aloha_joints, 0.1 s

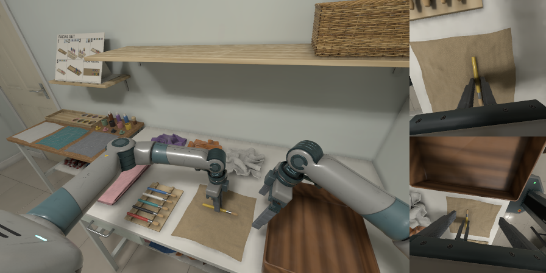R joints 81 50 -69 115 99 -87 -24, 546 -182 961, 0 35 -94, -100 2 0, 128. L joints 86 14 -95 91 86 -84 -14, 603 -10 822, 0 0 -100, 100 -1 0, 19. Torso joints 637. Base. Camera 101 -190 1533, 77 33 -54, 36 -93 -7
[1.506, 0.243, -1.664, 1.586, 1.504, -1.460, -0.236, 0.15, 1.411, 0.867, -1.196, 2.002, 1.726, -1.521, -0.423, 1.00, 0.637, 0.000, 0.000, 0.000]

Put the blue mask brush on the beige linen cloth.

[1.518, 0.252, -1.656, 1.596, 1.514, -1.470, -0.236, 0.15, 1.411, 0.867, -1.196, 2.002, 1.726, -1.521, -0.422, 1.00, 0.637, 0.000, 0.000, 0.000]
